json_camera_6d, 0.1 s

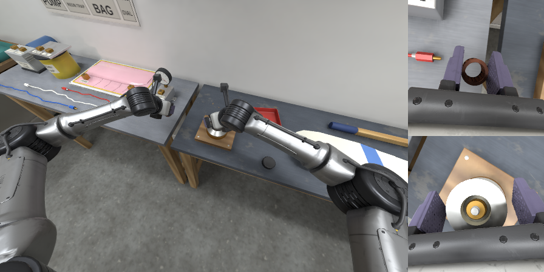R 55 -69 565, -22 -8 97, 93 -30 19, 92. L -158 -121 615, 23 -8 97, 93 30 -19, 33. Base. Head 21 57. Camera 534, 0 -54 -84
{"right": {"position": [0.055, -0.069, 0.565], "rotation": [-0.277, -0.951, -0.140, 0.935, -0.300, 0.190], "gripper": 0.092}, "left": {"position": [-0.158, -0.121, 0.615], "rotation": [0.278, -0.950, -0.141, 0.933, 0.302, -0.194], "gripper": 0.033}, "base": [0.000, 0.000, 0.000], "head": [0.363, 1.002]}

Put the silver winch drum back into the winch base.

{"right": {"position": [0.055, -0.073, 0.558], "rotation": [-0.276, -0.951, -0.140, 0.935, -0.299, 0.191], "gripper": 0.092}, "left": {"position": [-0.158, -0.121, 0.615], "rotation": [0.278, -0.950, -0.141, 0.933, 0.302, -0.194], "gripper": 0.000}, "base": [0.000, 0.000, 0.000], "head": [0.362, 1.000]}
